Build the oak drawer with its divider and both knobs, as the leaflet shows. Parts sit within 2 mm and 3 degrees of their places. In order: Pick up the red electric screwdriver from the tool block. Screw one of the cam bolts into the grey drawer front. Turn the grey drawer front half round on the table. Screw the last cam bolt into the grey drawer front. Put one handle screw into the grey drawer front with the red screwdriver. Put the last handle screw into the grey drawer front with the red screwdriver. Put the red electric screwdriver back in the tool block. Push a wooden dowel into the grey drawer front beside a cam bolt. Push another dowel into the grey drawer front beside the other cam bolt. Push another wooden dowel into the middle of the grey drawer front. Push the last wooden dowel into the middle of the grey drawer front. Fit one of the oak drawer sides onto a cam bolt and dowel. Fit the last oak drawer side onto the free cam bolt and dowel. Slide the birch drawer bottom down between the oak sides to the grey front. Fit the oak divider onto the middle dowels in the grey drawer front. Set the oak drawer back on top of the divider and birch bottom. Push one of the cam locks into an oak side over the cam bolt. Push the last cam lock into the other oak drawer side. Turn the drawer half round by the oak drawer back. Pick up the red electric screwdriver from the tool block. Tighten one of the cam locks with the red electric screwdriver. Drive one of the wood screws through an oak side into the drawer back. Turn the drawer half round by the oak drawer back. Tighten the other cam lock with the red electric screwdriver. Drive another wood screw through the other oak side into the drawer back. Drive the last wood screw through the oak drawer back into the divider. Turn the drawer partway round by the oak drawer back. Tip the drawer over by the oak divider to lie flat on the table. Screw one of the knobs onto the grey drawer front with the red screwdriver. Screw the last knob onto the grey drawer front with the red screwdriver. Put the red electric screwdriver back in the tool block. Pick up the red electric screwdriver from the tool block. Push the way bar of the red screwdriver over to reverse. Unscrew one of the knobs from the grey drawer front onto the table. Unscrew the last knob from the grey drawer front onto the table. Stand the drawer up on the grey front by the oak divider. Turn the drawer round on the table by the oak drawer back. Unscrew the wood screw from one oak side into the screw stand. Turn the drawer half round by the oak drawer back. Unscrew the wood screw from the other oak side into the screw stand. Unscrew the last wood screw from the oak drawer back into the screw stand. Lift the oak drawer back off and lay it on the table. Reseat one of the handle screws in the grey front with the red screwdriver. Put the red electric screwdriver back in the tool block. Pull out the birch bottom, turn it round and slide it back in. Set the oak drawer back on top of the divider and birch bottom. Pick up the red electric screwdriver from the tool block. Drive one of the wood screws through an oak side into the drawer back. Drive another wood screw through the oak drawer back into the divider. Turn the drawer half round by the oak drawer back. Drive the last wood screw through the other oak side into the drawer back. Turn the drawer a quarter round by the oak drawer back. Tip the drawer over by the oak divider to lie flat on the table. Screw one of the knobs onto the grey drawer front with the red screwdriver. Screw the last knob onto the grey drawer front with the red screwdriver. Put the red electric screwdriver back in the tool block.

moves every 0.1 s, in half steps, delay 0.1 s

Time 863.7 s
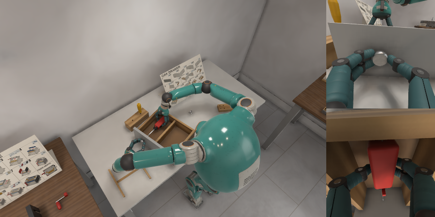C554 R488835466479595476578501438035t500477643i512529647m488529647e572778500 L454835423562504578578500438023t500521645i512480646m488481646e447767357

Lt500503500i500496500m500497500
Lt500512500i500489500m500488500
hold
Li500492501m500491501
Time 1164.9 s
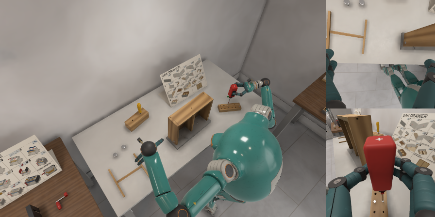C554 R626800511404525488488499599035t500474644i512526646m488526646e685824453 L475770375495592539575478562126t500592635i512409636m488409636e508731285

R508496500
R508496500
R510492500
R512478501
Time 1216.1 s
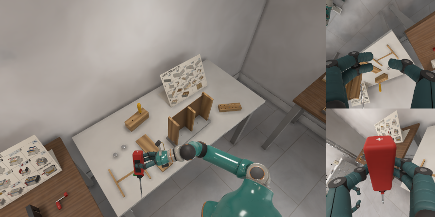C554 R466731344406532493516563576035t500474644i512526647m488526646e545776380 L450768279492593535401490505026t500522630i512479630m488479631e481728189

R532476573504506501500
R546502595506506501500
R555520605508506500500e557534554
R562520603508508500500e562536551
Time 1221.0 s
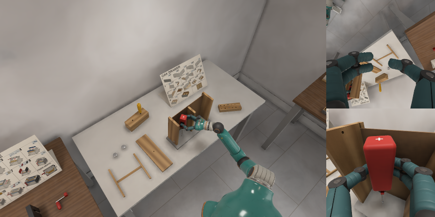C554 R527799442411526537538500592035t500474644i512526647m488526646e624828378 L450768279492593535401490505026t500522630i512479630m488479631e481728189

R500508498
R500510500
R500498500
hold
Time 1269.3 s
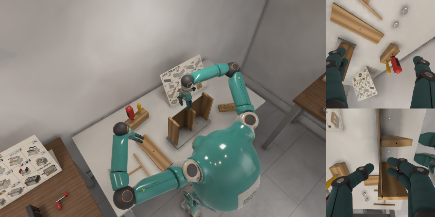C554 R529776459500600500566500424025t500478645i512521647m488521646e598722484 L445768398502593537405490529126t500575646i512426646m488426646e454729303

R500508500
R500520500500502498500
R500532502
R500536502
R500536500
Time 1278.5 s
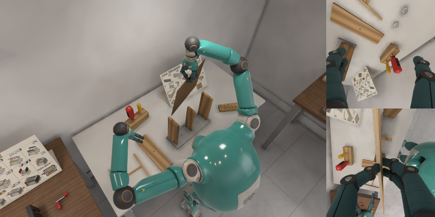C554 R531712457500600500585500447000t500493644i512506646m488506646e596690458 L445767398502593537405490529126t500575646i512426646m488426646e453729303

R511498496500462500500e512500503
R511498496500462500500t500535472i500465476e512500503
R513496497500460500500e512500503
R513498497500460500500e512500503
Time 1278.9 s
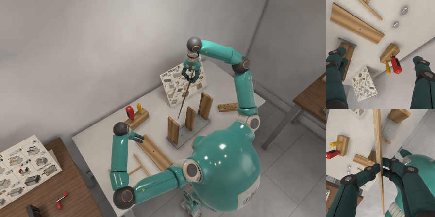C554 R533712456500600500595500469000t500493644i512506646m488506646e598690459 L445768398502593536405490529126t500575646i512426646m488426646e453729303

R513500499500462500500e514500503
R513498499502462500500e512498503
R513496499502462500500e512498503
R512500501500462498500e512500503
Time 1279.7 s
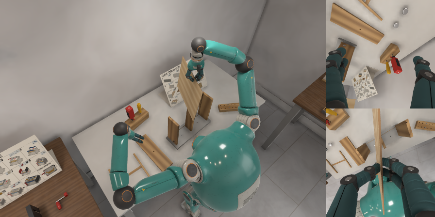C554 R539712456500600500595500531000t500493644i512506646m488506646e603690461 L445768398502593536405490529126t500575646i512426646m488426646e453729303

R511498505500462500500e510500502
R511498507500462500500e512500501
R511500507500460500500e512500501
R510500509500460500500e510500502
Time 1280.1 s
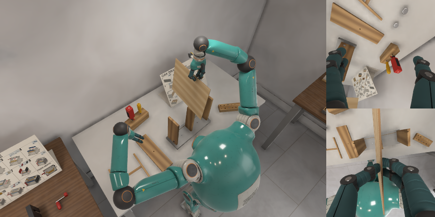C554 R541712457500600500583500556000t500493644i512506646m488506646e606690461 L445768398502593537405490529126t500575646i512426646m488426646e453729303

R508496508500460500500e510498500
R508498510500462500500e508500500
R508500510500462500500e508500502
R508500510500462500500e508500502
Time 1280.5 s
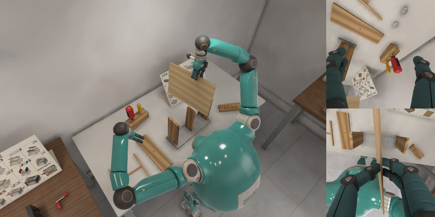C554 R543712459500600500565500576000t500493644i512506646m488506646e608690461 L445767397502593537405490529126t500575646i512426646m488426646e453729303

R506496510502460500500e509498498
R506500512500462500500e506502501
R504498511500462500500e506500499
R504498511500460500500e504498499
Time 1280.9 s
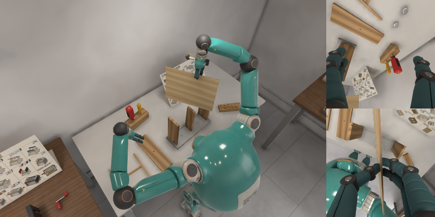C554 R545712462500600500538500593000t500493644i512506646m488506646e609690462 L445768397502593536405490529126t500575646i512426646m488426646e453729303

R503498513500460500500e504500499
R503498513500462500500e504502501
R501498513500462500500e502500499
R499498512500462500500e500498498
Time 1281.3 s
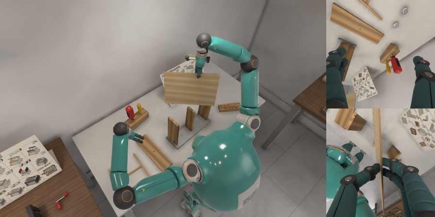C554 R545712464500600500509500600000t500493644i512506646m488506646e610690462 L445768398502593536405490529126t500575646i512426646m488426646e453729303

R497500512500462500500e498500500
R499500512500462500500e498500500
R497500512500460500500e498502500
R497496512500460502500e496500501
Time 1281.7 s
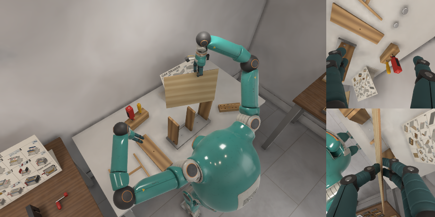C554 R545712467500600500480500598000t500493644i512506646m488506646e609690461 L445768397502593536405490529126t500575646i512426646m488426646e453729303

R495498511500462500500e496500499
R495500511500462500500e494498499
R493500511500462500500e492500498
R494498509500466500500e492500498
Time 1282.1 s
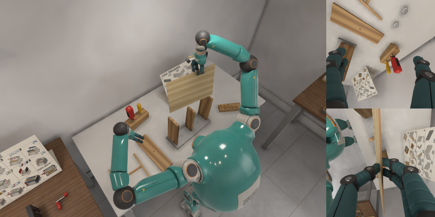C554 R544712469500600500456500590000t500493644i512506646m488506646e608690461 L445768398502593537405490529126t500575646i512426646m488426646e453729303

R496498507500474500500e494500499
R499498504500482500500e498498500
R500500502
hold
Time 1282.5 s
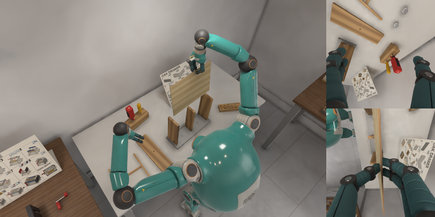C554 R543712471500600500436500577000t500493644i512506646m488506646e607690461 L445768397502593537405490529126t500575646i512426646m488426646e453729303

hold
hold
R500500500501500504500 L504498501506506501500t500496499i500505500m500505500
R502502500503498507500 L507498504511512505500t500488499i500513500m500513500
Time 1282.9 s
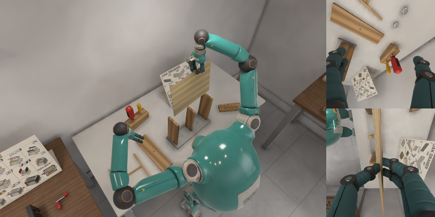C554 R543712471500600500436500576000t500493644i512506646m488506646e607690461 L445768398502593536405490529126t500575646i512426646m488426646e453729303

R506504501504498511500 L515498508521524509500t500489500i500512500m500512500
R506504501507500514500 L520498511532534512500t500490500i500512500m500512500
R504504501506500512500 L524498512538540513500t500492500i500512500m500512500
R502502499504500509500 L526498512540544515500i500512500m500512500
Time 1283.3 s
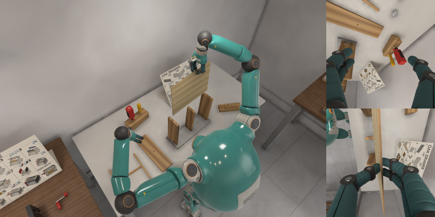C554 R544713472493600504435492576000t500493644i512506646m488506646e612691462 L448767400504587550412479542106t500563646i512439647m488440647e456732298

L525498514538544521500t500495500i500512500m500512500
L527496517537542525500t500494500i500512500m500512500
Rt500535473i500465475 L529496517534542529500t500492500i500512500m500512500e513524478
L529496517532542530500t500491500i500512500m500512500e508524483
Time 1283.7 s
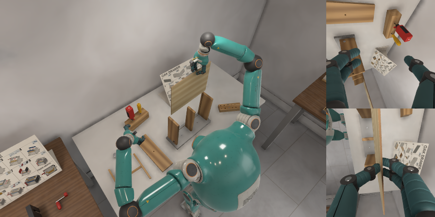C554 R544714472489599506436488576000t500493644i512506646m488506646e615691463 L454766403511571570434453558084t500555646i512454647m488454647e460738289

L530496519531542534500t500490500i500512500m500512500
L530494519530540538500t500491500i500512500m500512500
L532498520530538540500t500491500i500511500m500511500
L532496522529538542500t500489500i500505500m500505500
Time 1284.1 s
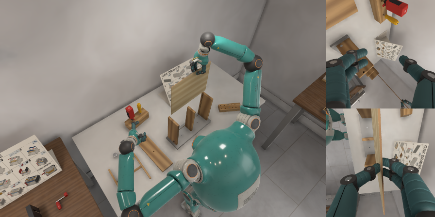C554 R544714472489599506436488576000t500493644i512506646m488506646e615691463 L461765407518557580468427560059t500544646i512468647m488468647e461741287

L532496522527538543500t500488500i500505500m500504500
L532494520527536543500t500488500
L530494519527534543500t500496499i500504499m500504499e492506508
L530494519524534545500t500483495i500515496m500515496e489502512
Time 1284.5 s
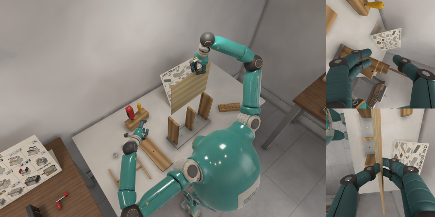C554 R544714472489599506436489576000t500493644i512506646m488506646e615691463 L468764412525546585508412546039t500531646i512475647m488475647e461742288

L532496522524532547500t500497499i500502499m500502499e490486518
L534494522526534547500t500485496i500509498m500509498e489478520
L532496522526534547500t500504502i500492502m500493502
L530494521526534545500t500504502i500493502
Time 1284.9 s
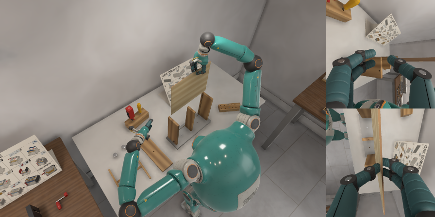C554 R544714472489599506436489576000t500493644i512506646m488506646e615691463 L475763417531540586547415522021t500521643i512483645m488482645e458740291

R500500500 L532494522526534545500
L530494521526534545500
L530494521527534543500i500499500
L530494521527536541500
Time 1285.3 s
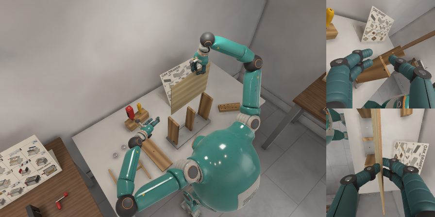C554 R544714472489599506436488576000t500493644i512506646m488506646e615691463 L482761421540535584575434492031t500524645i512476647m488477646e455736297

L530494521528538539500
L528494521528538539500
L528496521530542538500e482480551
L528494521531544534500e479490555
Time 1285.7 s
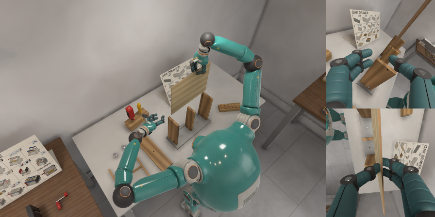C554 R544714472489599506436488576000t500493644i512506646m488506646e615691463 L488760426553533579584462460031t500525645i512476647m488477646e452729306

L526496520530544530500e479496555
L523494518527540527500e479506553
L517498514520530519500e481516537
L510498509512518511500e486518523
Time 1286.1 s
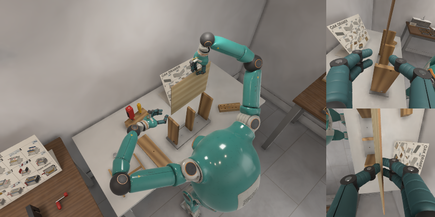C554 R544714472489599506436489576000t500493644i512506646m488506646e615691463 L494759430569531566571492430031t500525645i512476647m488477646e448728318

L503500503505508505500
hold
hold
Rt500535474i500464474
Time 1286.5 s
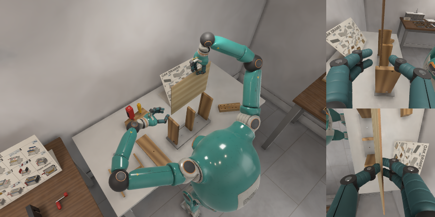C554 R544714472489599506436488576000t500493644i512506646m488506646e615691463 L496759431572531562565500424031t500525645i512476647m488477646e446730321

L502500500
R503504497 L503504503500502500500
R504510493502502500500 L507508506
R505516489501506502500 L512514511502504500500
R507518487501508502500 L515518514502504499500
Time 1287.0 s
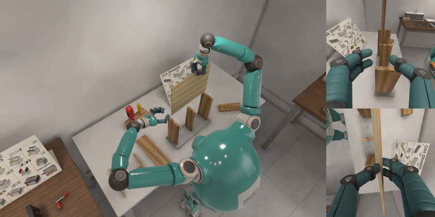C554 R544715471489599506436488576000t500493644i512506646m488506646e616691463 L496759432573531561564500423031t500525645i512476647m488477646e446730322

R507516487502506500500 L517520516502504499500
R504512491502504500500 L515518516502504500500
R501506494 L512514511500504500500
L510510509500504500500
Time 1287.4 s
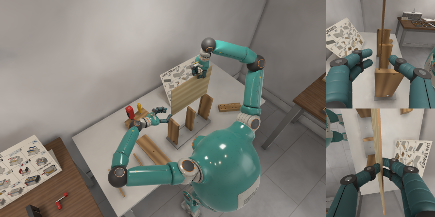C554 R545719469489599509440486579000t500493644i512506646m488506646e619692464 L500763435575530559562501421031t500525645i512476647m488477646e443735327

L505506505
hold
hold
hold
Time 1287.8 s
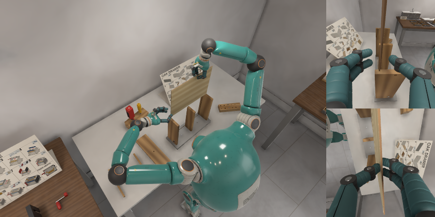C554 R545719468489599509440486579000t500493644i512506646m488506646e619692464 L501765436576530558560501420031t500525645i512476647m488477646e443736329

L508502502e497514503
Re503496495 L517506506500498498500
L528510513
L531508517e494520527
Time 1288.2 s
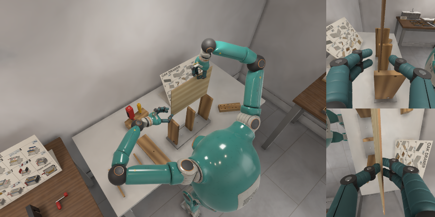C554 R545719468489599509440487579000t500493644i512506646m488506646e619692463 L503766437576529558561501421031t500525645i512476647m488477646e442738330

L529510517502500500500
L517508514
L508502508
hold
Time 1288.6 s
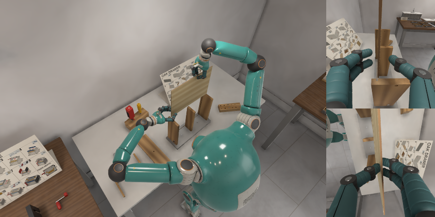C554 R545719468489599509440486579000t500493644i512506646m488506646e620692463 L508767440576529559561501421031t500525645i512476647m488477646e441741335

hold
hold
Lt500496500i500504500m500504500
Li500505500
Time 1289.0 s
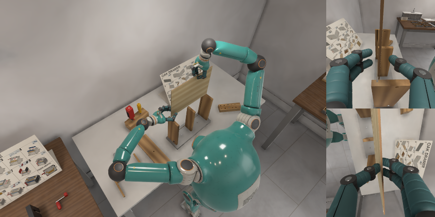C554 R545719468489599509440486579000t500493644i512506646m488506646e620691463 L509767440576529559561502421031t500525645i512476647m488477646e441741335

Lt500496500i500505500m500505500
Lt500496500i500505500m500505500
Lt500496500i500505500m500505500
Lt500496500i500505500m500505500
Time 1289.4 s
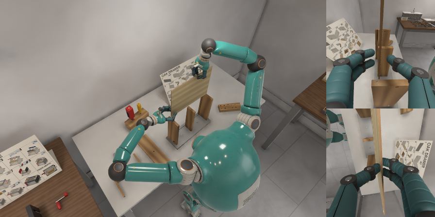C554 R545719468489599509440486579000t500493644i512506646m488506646e620692463 L509767440576529559561502421021t500520645i512481647m488482646e441741335

Lt500496500i500505500m500505500
Lt500496500i500505500m500505500
Lt500496500i500505500m500505500
Lt500496500i500505500m500505500
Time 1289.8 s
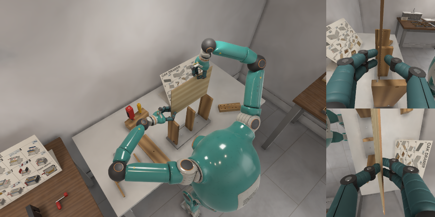C554 R545719468489599509440486579000t500493644i512506646m488506646e620692463 L509767440576529559561502421011t500515645i512487647m488487647e441741335

Lt500496500i500505500m500505500
Lt500496500i500505500m500505500
Lt500496500i500505500m500505500
Lt500493497i500506497m500505497
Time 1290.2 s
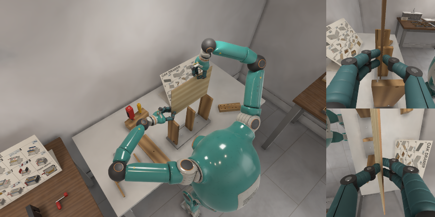C554 R545719468489599509440486579000t500493644i512506646m488506646e620692463 L509767440576529559561502421001t500511645i512492647m488493647e441741335

Lt500477487i500518490m500518490
Lt500464473i500529481m500528481
Lt500462469i500532478m500531479
hold
Li500532479m500531480
